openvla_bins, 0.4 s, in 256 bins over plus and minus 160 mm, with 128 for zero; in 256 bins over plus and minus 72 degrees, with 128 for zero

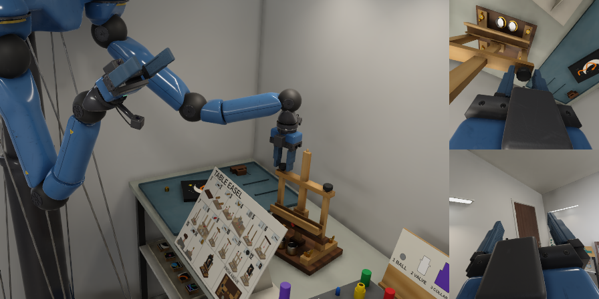R -145 -176 928, 72 -36 -60, -51 33 -80, 94. L 196 51 1562, -4 92 40, -74 -29 61, 39. Base. Camera 943, 3 -92 -40

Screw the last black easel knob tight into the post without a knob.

128 128 128 128 128 128 255 128 127 127 131 51 95 107 128 128 128
